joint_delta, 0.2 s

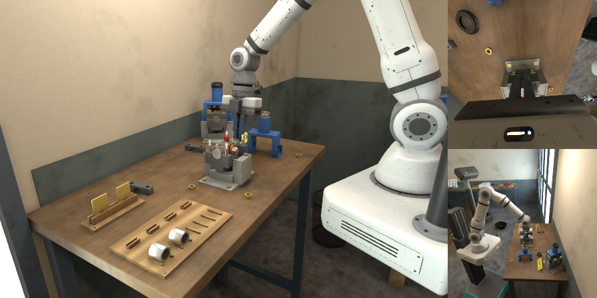R joints -26 19 118 14 44 83, 446 231 108, -7 15 -99, -92 -38 0, 5. Torso joints 484. Base. Camera -253 770 407, 77 -53 -36, -57 -82 -2

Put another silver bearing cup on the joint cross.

R512472483491546502502 B500500500
